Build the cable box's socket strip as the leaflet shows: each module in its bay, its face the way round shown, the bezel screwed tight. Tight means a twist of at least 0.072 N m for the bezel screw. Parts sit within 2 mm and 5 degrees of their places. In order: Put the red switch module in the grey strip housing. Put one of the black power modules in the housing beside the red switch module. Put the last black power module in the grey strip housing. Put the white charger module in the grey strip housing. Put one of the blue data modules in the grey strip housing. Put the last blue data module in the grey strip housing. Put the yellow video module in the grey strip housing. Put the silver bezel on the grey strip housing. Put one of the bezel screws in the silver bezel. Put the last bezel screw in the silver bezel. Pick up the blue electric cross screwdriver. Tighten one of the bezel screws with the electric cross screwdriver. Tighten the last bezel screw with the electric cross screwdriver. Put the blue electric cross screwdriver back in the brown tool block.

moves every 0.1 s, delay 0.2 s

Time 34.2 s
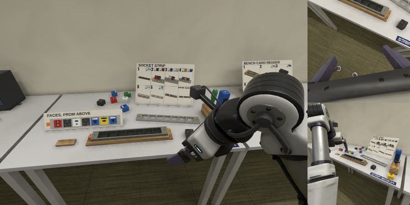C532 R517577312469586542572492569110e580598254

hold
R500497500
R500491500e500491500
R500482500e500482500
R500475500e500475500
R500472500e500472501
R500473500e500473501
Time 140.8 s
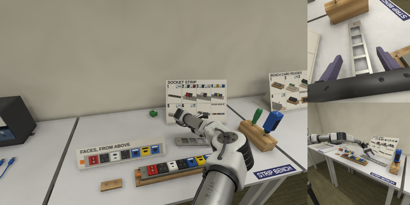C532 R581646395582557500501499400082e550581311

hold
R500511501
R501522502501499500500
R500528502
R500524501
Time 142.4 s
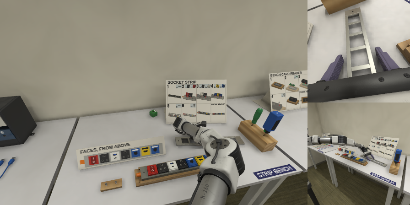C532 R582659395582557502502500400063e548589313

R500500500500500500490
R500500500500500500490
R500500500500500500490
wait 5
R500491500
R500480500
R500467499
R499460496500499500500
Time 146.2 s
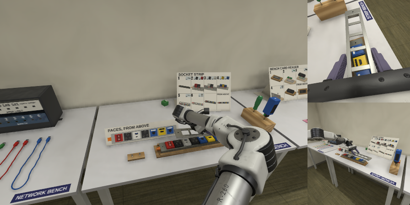C532 R578635391581557508510500401058e556571304

hold
R498500500
R488504497500498500500
R476509495500495499500
R464514494500494499500
R458516495500495499500
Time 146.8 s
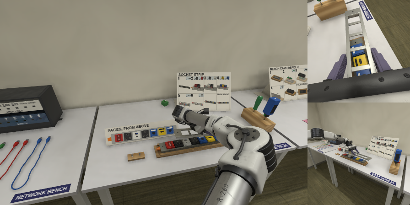C532 R574636390581558510512501401058e556571304

R462515495500496500500
R472511496500497500500
R486505498
R494501500
hold
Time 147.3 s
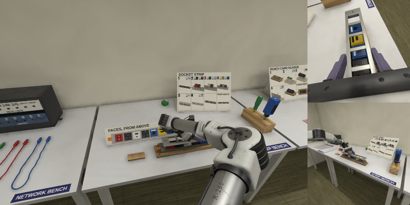C532 R558643388581557516520500402058e553573308

hold
hold
hold
R501499500
hold
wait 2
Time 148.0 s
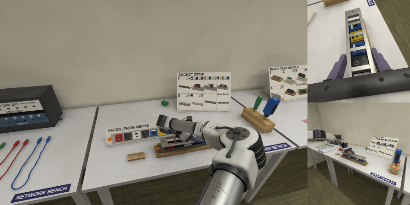C532 R557644388581557516520500402058e553573308

R498502500500499500500
R497505500
R497507500
R498507500
hold
hold
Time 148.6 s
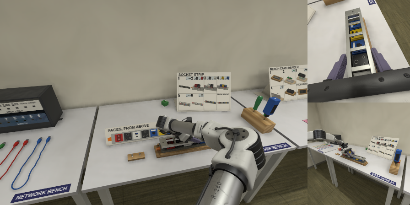C532 R556646388581557517520500402058e553575308

R500499500
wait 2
R500500500
R500500500500501501500
R500502500
R500503500
R500505499
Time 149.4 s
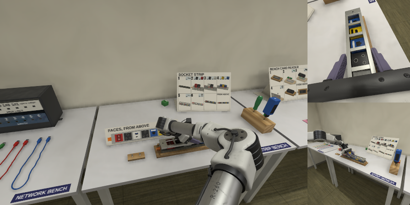C532 R556647389580558516520501402058e553576308

R500505499
R500505500
R499505500
R499504500
hold
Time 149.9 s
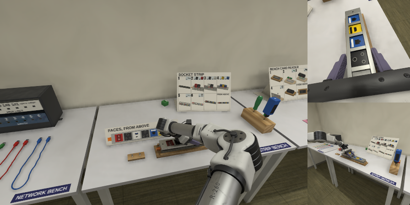C532 R557650389580558516520501402058e552577309

R500501500
hold
hold
R500501500500500500514
hold
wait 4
